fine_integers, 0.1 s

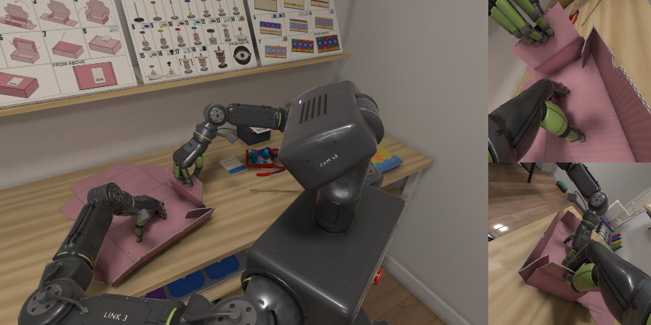R 490 -110 877, 3 4 -100, 18 98 5, 0, tips 15 37 124, 21 48 125, 4 51 124, -13 52 122, -28 51 110. L 531 25 766, 2 -2 -100, -16 99 -2, 91, tips 15 6 124, 21 -99 126, 4 -100 125, -12 -100 122, -28 -100 105. Base. Camera -79 387 1466, 49 -66 -57, -80 -61 2
48982,-10958,87706,2841,31005,710,0,1473,3697,12368,2081,4800,12483,424,5070,12407,-1258,5169,12169,-2789,5106,10992,53134,2471,76603,-2578,31163,-284,9088,1501,617,12441,2069,-9936,12567,439,-10006,12511,-1230,-9985,12159,-2762,-9978,10475,0,0,0

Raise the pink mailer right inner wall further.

48741,-12295,87236,3131,31062,1248,0,2323,7707,10062,1872,2840,11467,441,4764,12280,-1195,4808,12038,-2627,4477,10786,53021,2616,75322,-2705,31260,-118,7598,1861,-101,12559,2066,-9933,12568,239,-9906,12611,-1235,-9944,12164,-2756,-9979,10509,0,-1,1
